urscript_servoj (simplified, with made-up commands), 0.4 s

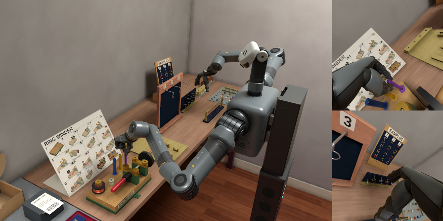R joints 72 117 -85 104 -97 46 -137, 502 -501 215, 1 1 -100, 86 -50 1, 96, tips 17 -11 122, 29 104 124, 6 105 125, -13 40 67. L joints 11 58 -18 121 41 -65 30, 566 270 129, 6 -1 -100, -98 21 -6, 0, tips 17 -34 123, 24 -55 125, 6 -44 64, -14 -42 56. Torso joints 655. Base. Camera -242 1338 1069, 42 -78 -47, -87 -50 4
right: servoj([1.2527, 2.0343, -1.4758, 1.8096, -1.6983, 0.7963, -2.3845])
right: rq_move(0)
right: set_thumb([0.017, -0.011, 0.122])
right: set_index([0.029, 0.104, 0.124])
right: set_middle([0.006, 0.105, 0.125])
right: set_ring([-0.013, 0.040, 0.067])
left: servoj([0.1953, 1.0092, -0.3224, 2.1120, 0.7134, -1.1349, 0.5197])
left: rq_move(255)
left: set_thumb([0.017, -0.034, 0.123])
left: set_index([0.024, -0.055, 0.125])
left: set_middle([0.006, -0.044, 0.064])
left: set_ring([-0.014, -0.042, 0.056])
set_torso([0.655])
set_base([0.000, 0.000, 0.0000])

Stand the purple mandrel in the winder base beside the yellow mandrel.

right: servoj([1.2530, 2.0346, -1.4753, 1.8109, -1.6994, 0.7972, -2.3832])
right: rq_move(1)
right: set_thumb([0.017, -0.010, 0.122])
right: set_ring([-0.013, 0.040, 0.066])
left: servoj([0.1948, 1.0105, -0.3201, 2.1061, 0.7173, -1.1303, 0.5134])
left: rq_move(254)
left: set_thumb([0.021, -0.048, 0.119])
left: set_index([0.023, -0.040, 0.119])
left: set_middle([0.006, -0.045, 0.064])
left: set_ring([-0.013, -0.043, 0.056])
set_base([0.000, 0.000, 0.0002])
